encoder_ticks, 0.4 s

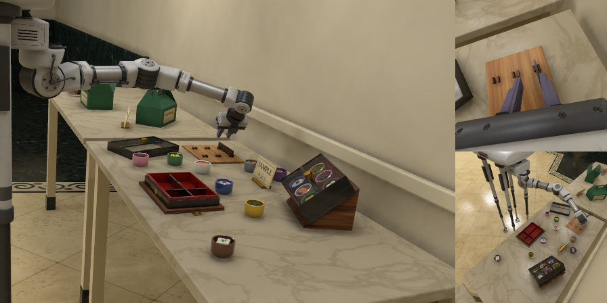R joints -18 95 111 48 113 95 -113, 940 106 84, 8 70 -71, 99 -12 -1, 30. Torso joints 608. Base. Camera -16 -1669 543, 47 85 -25, 88 -46 11
1840,3130,3314,2598,3333,3133,763,30,608,0,0,2048

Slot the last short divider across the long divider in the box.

1905,3086,3324,2415,3339,3102,819,30,608,0,0,2048
